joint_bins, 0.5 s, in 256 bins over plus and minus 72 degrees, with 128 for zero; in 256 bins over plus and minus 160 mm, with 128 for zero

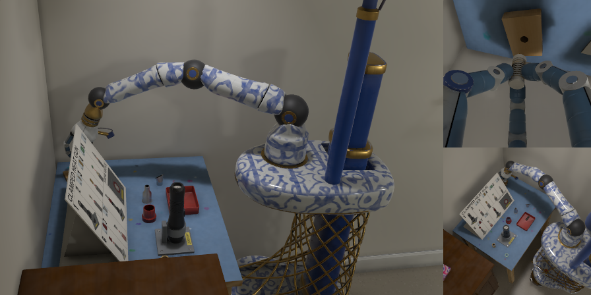R joints 22 71 26 47 -33 44 -72, 776 -158 92, 39 -8 -92, 28 96 3, 11, tips 0 -13 145, 12 7 146, -11 7 145. Torso joints 523. Base. Camera 528 1419 1026, -15 -86 -49, -99 13 7

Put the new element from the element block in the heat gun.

147 95 143 174 127 127 115 27 128 128 128 128 128 128 128 128 128 128 128 128 128
